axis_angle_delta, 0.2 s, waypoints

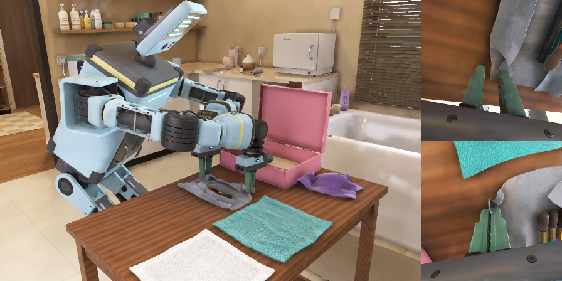R 546 -97 745, -5 -9 -99, -49 -87 10, 2. L 355 -3 743, -5 -9 -100, -49 -87 10, 20. Base. Camera 754 -1196 1287, -28 91 -31, 96 29 -3

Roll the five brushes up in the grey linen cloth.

right position: 0.4 0.6 -0.6; rotation: 0.92 -0.40 -0.01 1.3; gripper: 0.1
left position: 0.5 0.8 -0.1; rotation: 0.99 0.01 0.11 0.3
base: 0.0 0.0 0.0
